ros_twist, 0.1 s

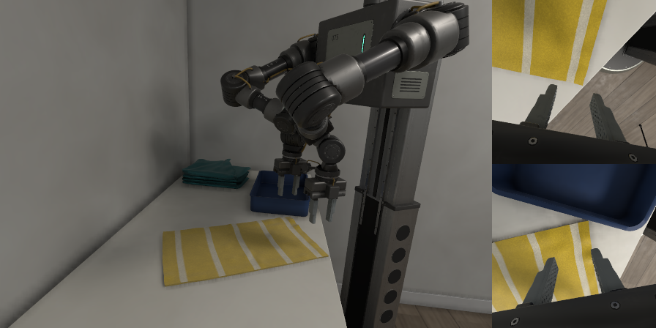R 256 -79 120, 5 0 -100, -100 -1 -5, 46. L 254 139 120, 3 0 -100, -100 0 -3, 46. Base. Camera 724 817 503, -31 -91 -27, -95 31 3

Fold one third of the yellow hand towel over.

right_twist: {linear: {x: 0.010, y: 0.003, z: -0.106}, angular: {x: -0.02, y: 0.06, z: 0.00}}
right_gripper: {position: 0.046}
left_twist: {linear: {x: 0.012, y: -0.009, z: -0.109}, angular: {x: 0.03, y: 0.04, z: 0.00}}
left_gripper: {position: 0.046}
cmd_vel: {linear: {x: 0.000, y: 0.000}, angular: {z: 0.00}}
